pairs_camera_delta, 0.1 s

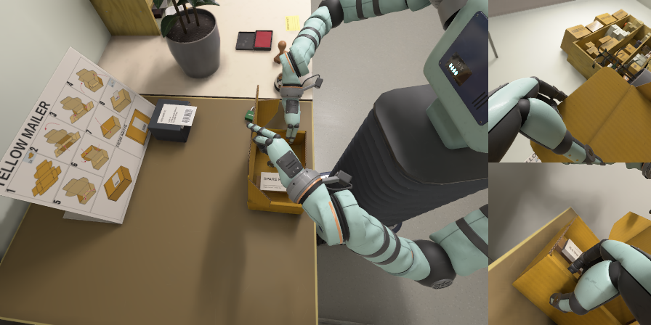R 142 -81 723, 3 62 79, -13 78 -61, 16, tips 13 19 104, 13 59 105, 5 36 61. L 35 -35 489, -45 -23 86, 47 76 45, 60, tips 12 10 103, 13 -88 104, 5 -36 62. Base. Camera 680, -7 -43 -90

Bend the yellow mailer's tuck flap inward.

R: position x=+0 y=+4 z=+10 rotation rx=+0.3 ry=+0.6 rz=-0.2 grip=+1 thumb thumb_x=+0 thumb_y=-1 thumb_z=+0 index index_x=+0 index_y=+0 index_z=+0 middle middle_x=-1 middle_y=+1 middle_z=+8 | L: position x=+19 y=+4 z=+3 rotation rx=+0.5 ry=-0.1 rz=+0.0 grip=-1 thumb thumb_x=+0 thumb_y=+0 thumb_z=+0 index index_x=-1 index_y=-1 index_z=-1 middle middle_x=+0 middle_y=+0 middle_z=+1 | base forward=+0 left=+0 turn_left=+0.0
